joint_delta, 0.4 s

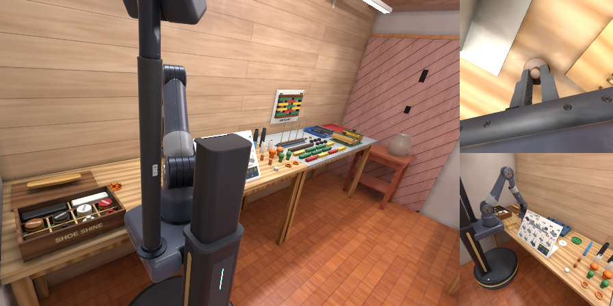R joints 17 43 106 -26 43 -42, 362 -164 57, -24 -24 -94, -71 71 0, 15. Torso joints 505. Base. Camera -592 360 688, 69 -61 -39, -62 -78 12

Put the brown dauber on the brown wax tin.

R458381494568634506495 B500500500
